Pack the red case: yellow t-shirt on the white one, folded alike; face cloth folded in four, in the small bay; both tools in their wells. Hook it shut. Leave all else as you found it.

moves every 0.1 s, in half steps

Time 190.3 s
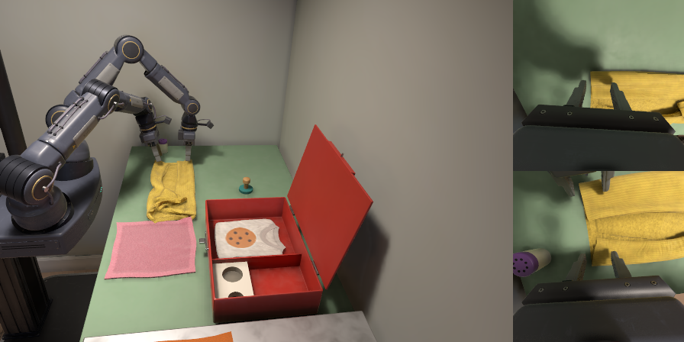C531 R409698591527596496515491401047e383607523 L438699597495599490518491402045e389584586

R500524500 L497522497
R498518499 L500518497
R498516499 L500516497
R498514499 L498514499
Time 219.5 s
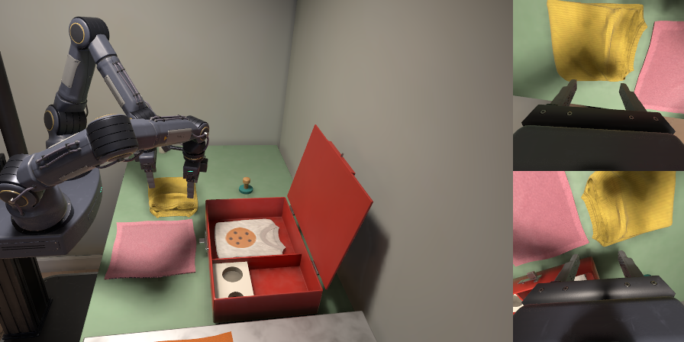C531 R457676505495599510501490600073e425597434 L420679521504599510518509402081e373564544

R487536521504488501500 L507528464504500498496
R487536521504486501500 L510528464504500498500
R487536521504486501503 L510530464503500500497
R489536519504486501500 L508530462503500500500
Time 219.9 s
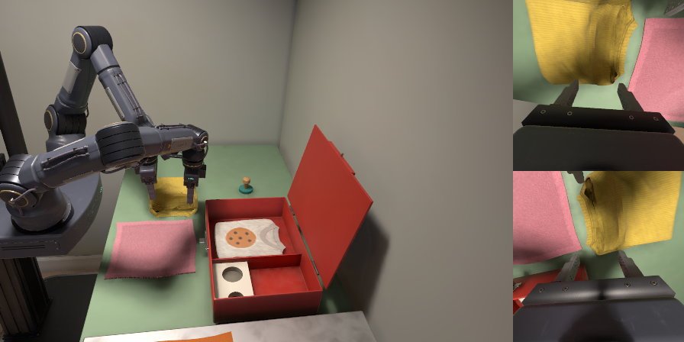C531 R455686510492599513490487599073e428602436 L423687512504599515518514403074e379569534

R489532519504488501500 L507526467504500498500
R492520512 L504516480
L500504494
L499498502500500500500
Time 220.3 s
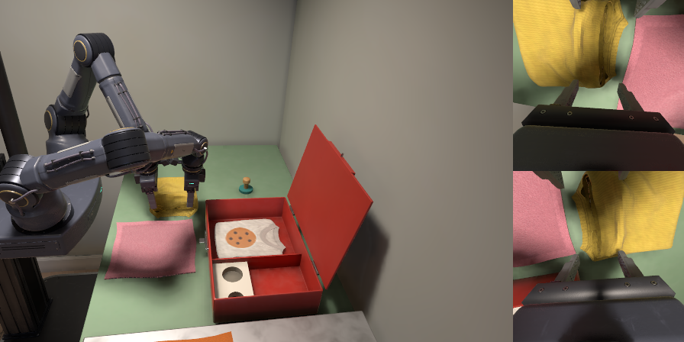C531 R454690512491599514485485598073e430605437 L424690508505599517518515403074e381572528

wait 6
L497500500
hold
hold
hold
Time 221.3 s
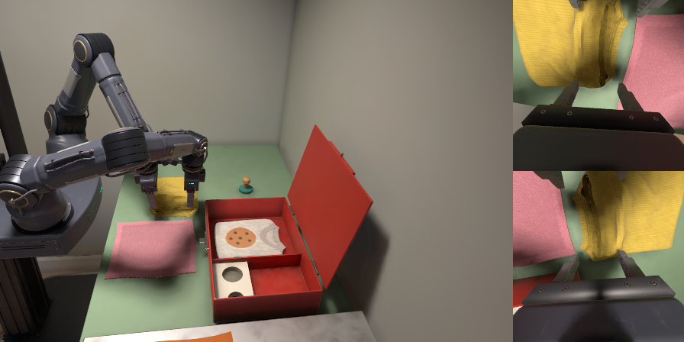C531 R454690512491599514485485598076e430605437 L424690508504598517518516403074e382572528

R497516500 L500516500
R497534500 L500532500
R496542499 L500540500
R494540500 L498540499
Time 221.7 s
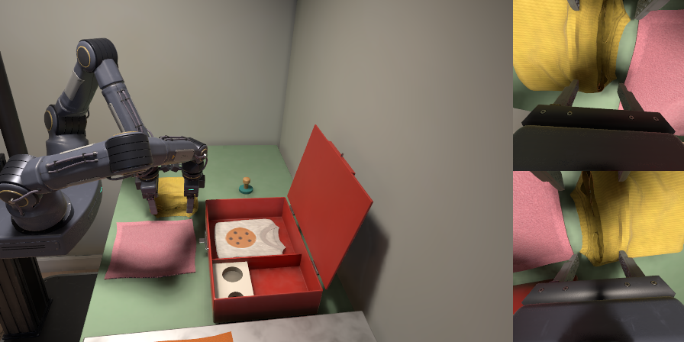C531 R453696512490599514485485598076e432607438 L424696507504598517518516403074e385575525

R497528500 L498530499
R497520500 L500520500
R497514500 L500514500
R497512500 L497512500
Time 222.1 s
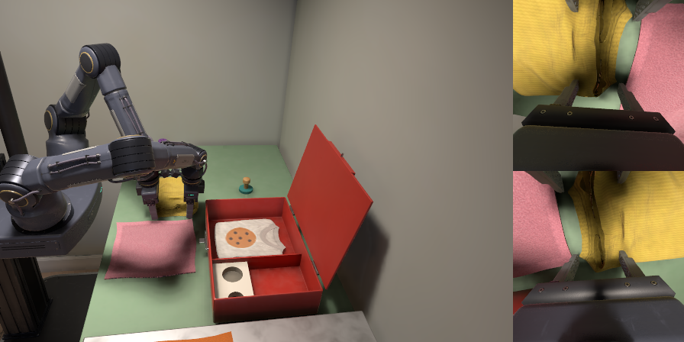C531 R453702512491599514485485598076e433610438 L424702507504598517518516403074e387578522

R499508502 L497506500
hold
L499500502
hold
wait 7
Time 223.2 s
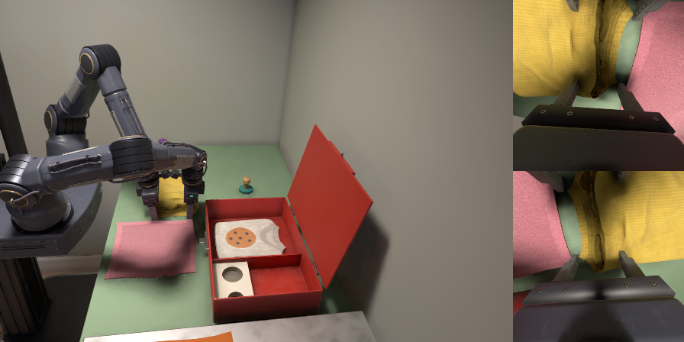C531 R453703512491599514485485598076e433610439 L424703507504598517518516403074e388579522

R497502503501498498493 L497500503500500500495
R496502507501498498486 L498502506500500500488
R497504510502500501500 L496502507
R497504510502500501490 L498502509500500500481
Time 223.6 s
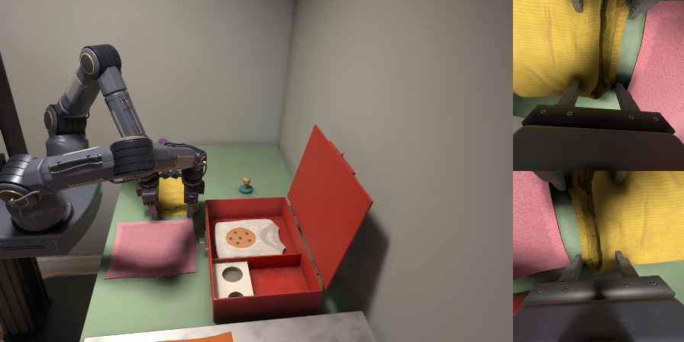C531 R453703514490599514484484597062e433611439 L424703508504598517518516403059e388579522

R498500509500500500492 L498502509
R498502509500500500490 L496502507500500500492
R498502509500500500490 L495500509
R497502510501500498490 L497500510498500499493
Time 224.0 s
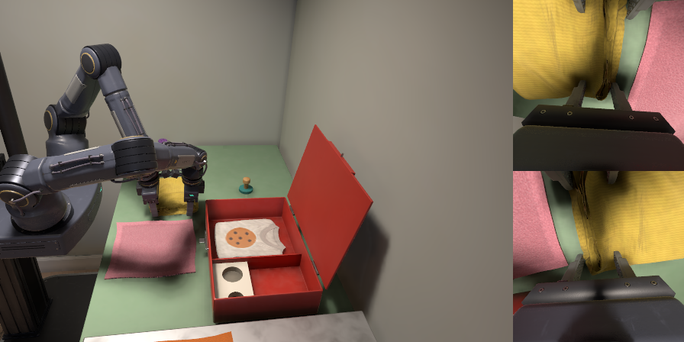C531 R453704515490599514484484598052e434611441 L424703510504598517518516403041e388578523

R497502510501500498490 L497502510
R498500509500500500490 L496502507
R498500506
hold
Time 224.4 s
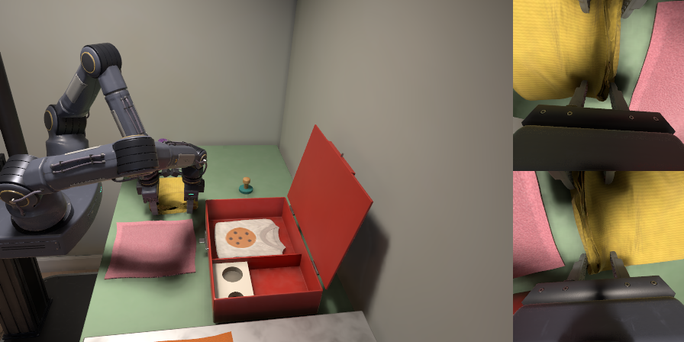C531 R453704517491599514484484598042e434612442 L423704511505598517518515403040e388578523

R497500500500500500497
hold
hold
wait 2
R497502503500500500494 L498500506500500500494
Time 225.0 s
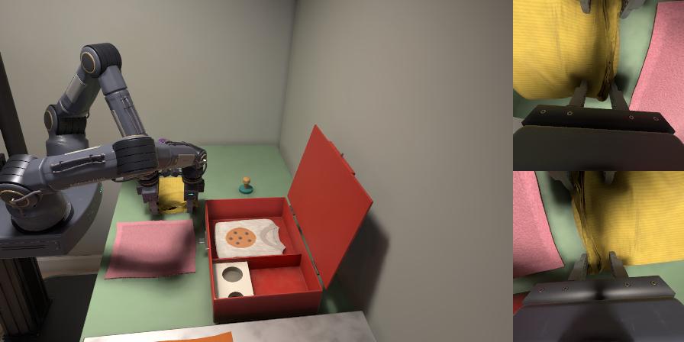C531 R452704517491598515484484597035e434612442 L423704511505598517518515403040e388578523

R498502506500500500490 L498500509500500500490
R498502509500500500492 L497502510499500502490
R498502509498500499490 L497502510499500502490
R496502507 L496500507500500500490
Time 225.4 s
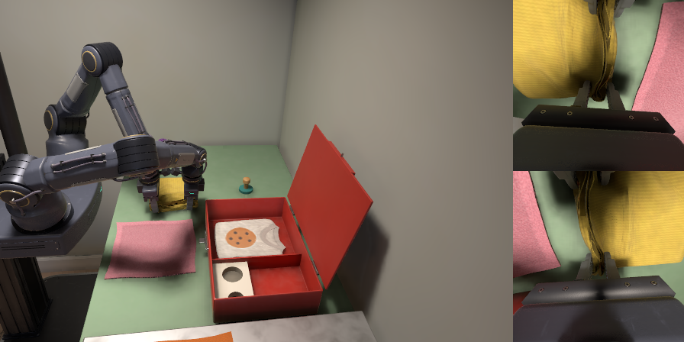C531 R452703518491598515484484597021e434612443 L423703513504599516518515403024e388578525

R496502507498500499490 L495502509500500500490
R496502507 L496502507500500500490
R498504506499500502493 L498502509
R498502506499500502493 L496502507
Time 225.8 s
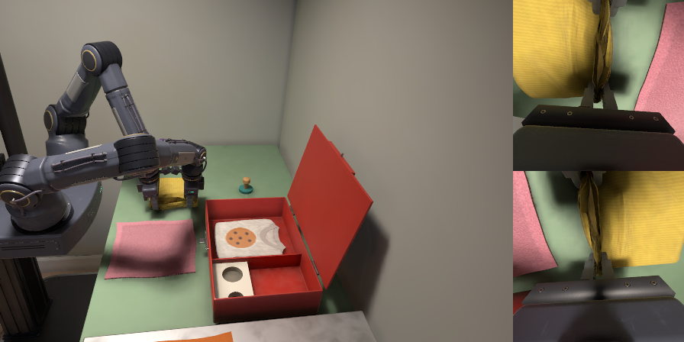C531 R452703520490598515484484597010e434612444 L423703514504599516517515403014e388577525

R499504502500500500503
hold
L499504502500500500496
L499504502500500500509
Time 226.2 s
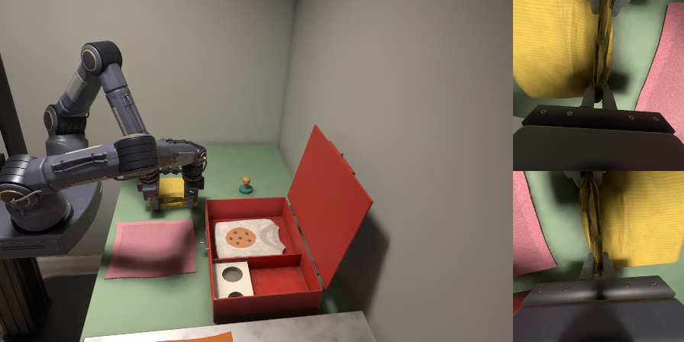C531 R452703520491598515484484597014e434612444 L423703514504599516517515403012e388577526

R499498502 L499500502
hold
hold
hold
hold
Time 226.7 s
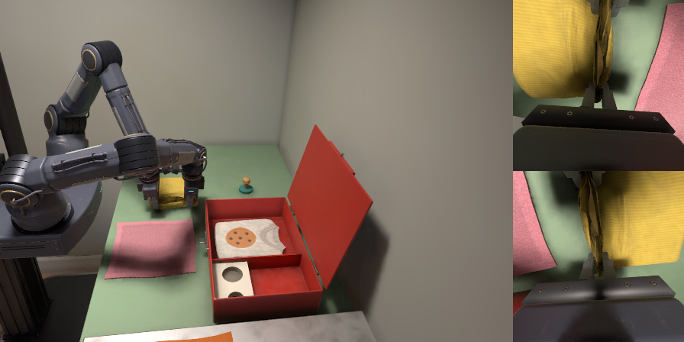C531 R452703520491598515484484597014e434612445 L423703514504599516517515403011e388577526

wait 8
R497500500500500500493 L497500500500500500493
R497500500500500500493 L497500500500500500493
R499500502500500500493 L499502502500500500493
L499502502
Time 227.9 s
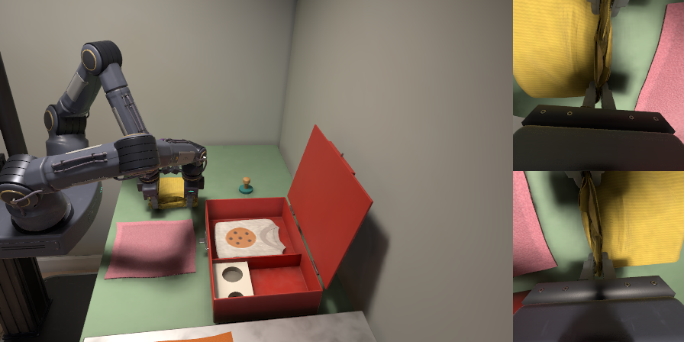C531 R452703520490598515484484597010e434612445 L423703514504599517517516403008e388577526

R500502500500500500495
R498502499500500500495
R498502499500500500495
hold
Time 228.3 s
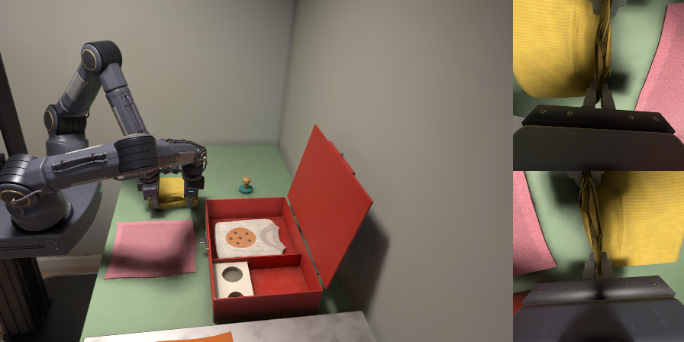C531 R452703520490598515484483597009e434612444 L423703514504599517517516403008e388577526

hold
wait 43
R499486502496500499500 L497488503496500499500
R497472503493500499500 L496474505494500498500
R498466506491500498500 L495466506493500499500
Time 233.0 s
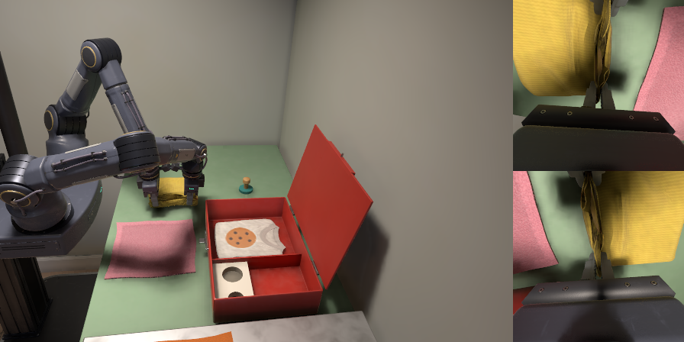C531 R452701520491599513484485598009e434610446 L423701515505599515517514403008e386575529

R498462506491500498500 L496462505493500499500
R498454506494500498500 L497456510493500499500
R497448510494500498500 L495448512
R497446513493500499500 L494446513496500499500
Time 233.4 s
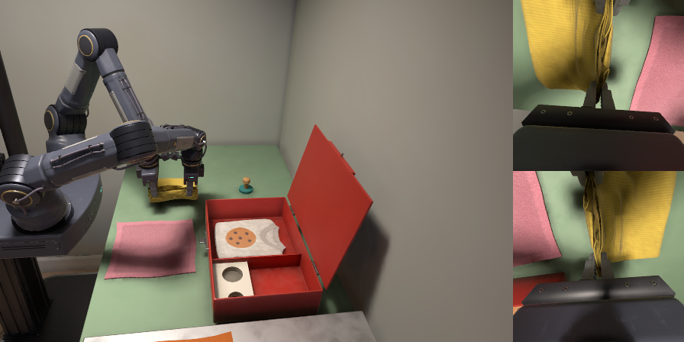C531 R452691522492599508484491598009e431604448 L422691517505599510517509402008e381569537

R497444513493500499500 L495446512493500499500
R497444513494500500500 L495446515493500499500
R498446512496500499500 L495446515496500499500
R498446509496500499500 L495446509496500499500
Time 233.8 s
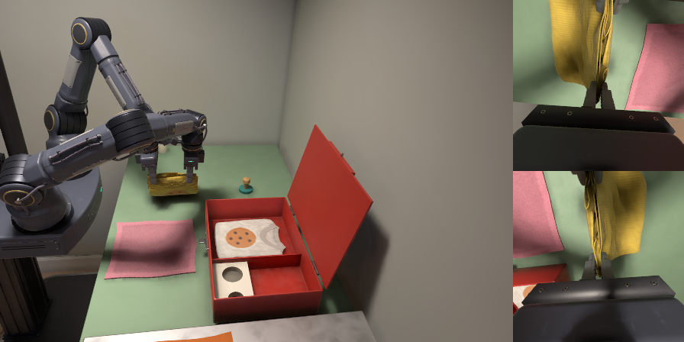C531 R452679525492600503484495599009e429599452 L422679520506600505517504402008e373564547

R496450505496500499500 L496450505
R496448505496500499500 L497450503497500500500
R497450503 L497448503497500500500
R499448504497498500500 L499448504496500499500
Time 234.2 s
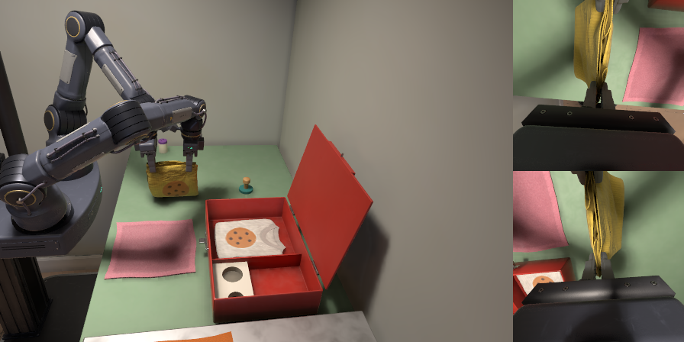C531 R451668526493600501484498599009e426595454 L421668521506600503517502402008e366561553

R497452503496498499500 L499452504
R497470503 L497470503
hold
hold
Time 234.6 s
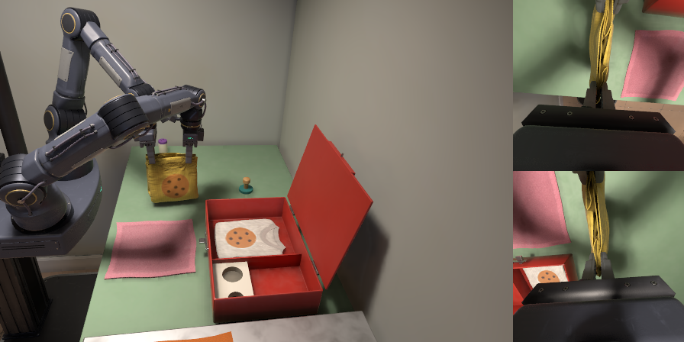C531 R451662526494600499483500598009e424593455 L421662521507600501517500402008e362560556

R498498499
hold
hold
hold
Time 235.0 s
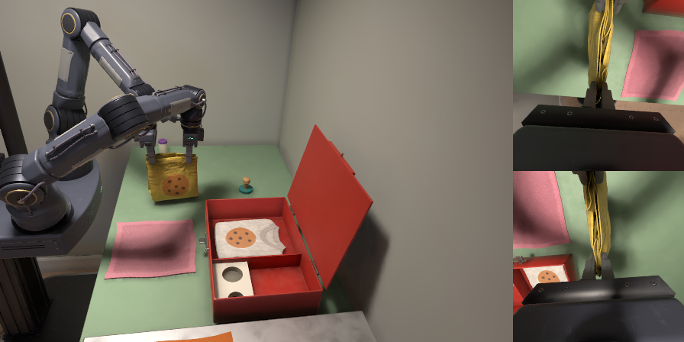C531 R451662526493600499483500598009e424593455 L421662521507600502517500402008e362560556

hold
L497500497
hold
hold
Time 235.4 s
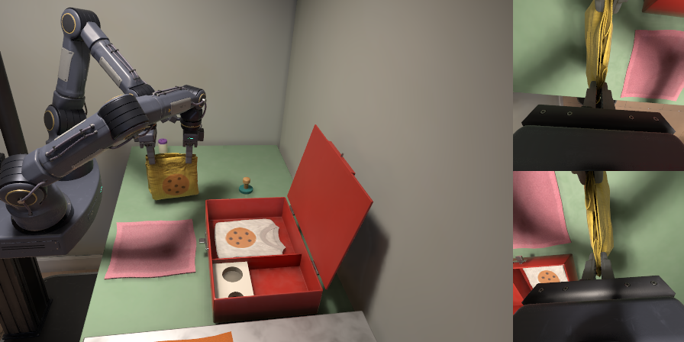C531 R451662526493600499483500598009e424593455 L421662521507600502517500402008e362560556

hold
hold
hold
hold
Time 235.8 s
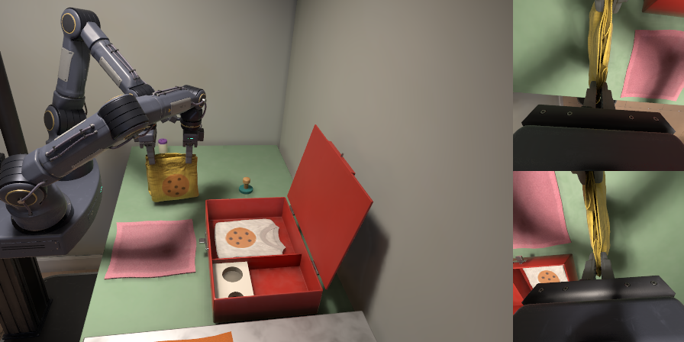C531 R451662526493600499483500598009e424593455 L421662521507600502517500402008e362560556

hold
hold
hold
hold
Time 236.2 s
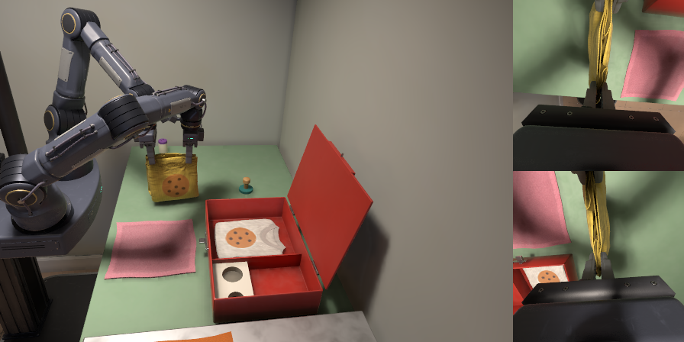C531 R451662526493600499483500599009e424593455 L421662521507600502517500402008e362560556

hold
hold
hold
R498496499 L497496500
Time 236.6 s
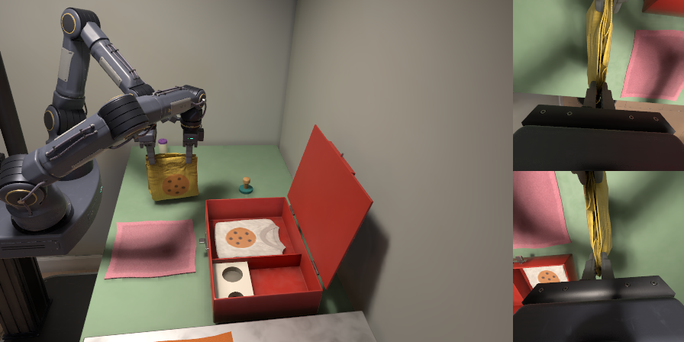C531 R451662526493600499483500599009e424593455 L421662521507600502517500402008e362560556

R498486499e506496500 L497486500e502488501
R499470502e506480500 L498470499e503470500
R500456500e503462503 L498456499e502458501
R498446499e499454502 L497448500e497456503
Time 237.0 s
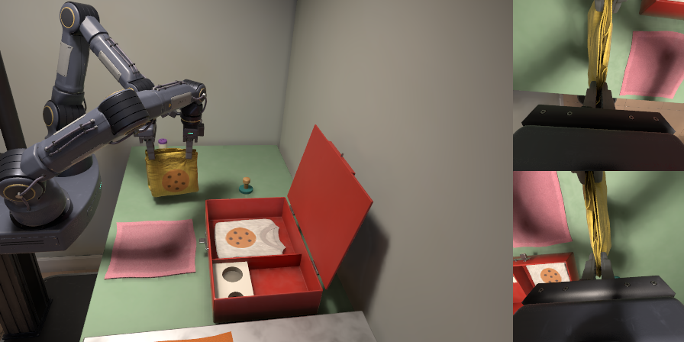C531 R451656526493600499483500599009e425588455 L421656521507600502517500402008e362555557

R497450500e499456502 L497450500e497458503
R497456500e500460503 L498454499e500460500
R498458499e502462501 L498458499e501460498
R498458499e502462501 L497460500e501460498
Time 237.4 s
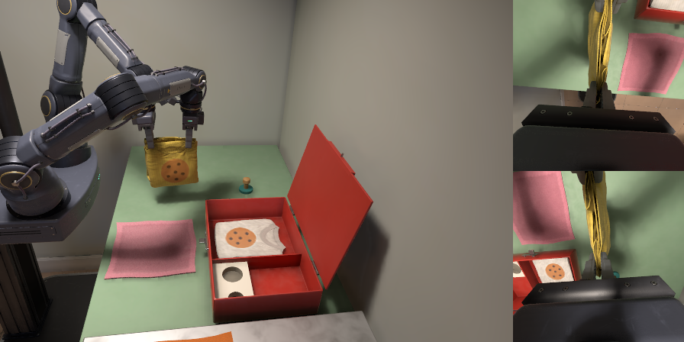C531 R451647526493600499483500598009e425579455 L421647521507600501517500402008e361546557

R498460499e502462501 L497462500e503460500
R498468499e503464503 L498468499e507460498
R498482499e504474501 L498482499e510472495
hold
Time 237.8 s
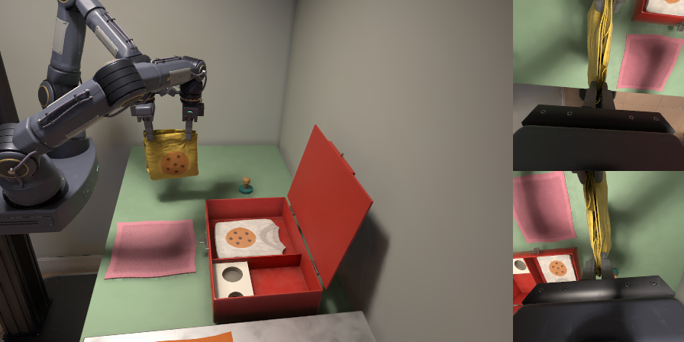C531 R451639526493600499483500598009e425571455 L421639521507600502517500402008e362538556

hold
R497498500
hold
hold
hold
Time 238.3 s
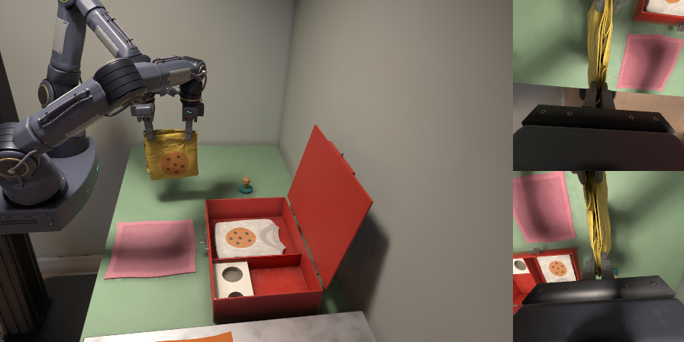C531 R451639526493600499483500599009e425571455 L421639521507600502517500402008e362538556

hold
hold
hold
R500498497500504500500 L497498500500504500500
R502496488499516502500 L500496503500516500500
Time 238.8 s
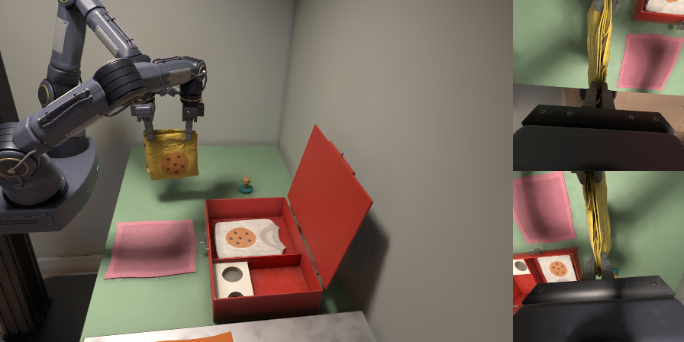C531 R451639526493600499484500599009e425571455 L421639521507600501516500401008e362538557

R505494475499528502500 L503494505498528499500
R508492470500534500500 L508492506498534499500
R506492468500536500500 L506492505500536500500
R505492470498536499500 L508492506500536500500
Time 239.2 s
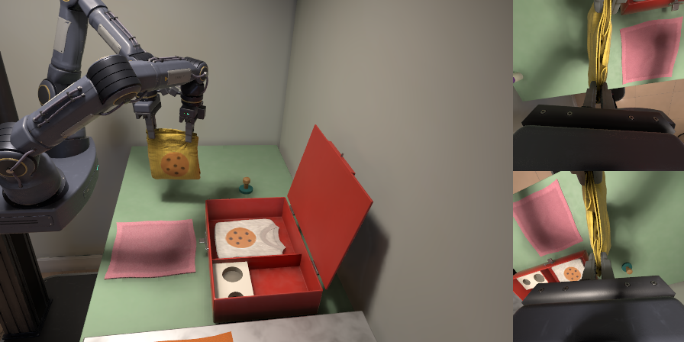C531 R453638520493600501510500599009e423568450 L423638523507600499490500401008e363538559

R503492471500534500500 L509492508500534500500
R502490470500534500500 L510490506500534500500
R502490467500536500500 L512490505500536500500
R501492472500536500500 L513492503500534500500
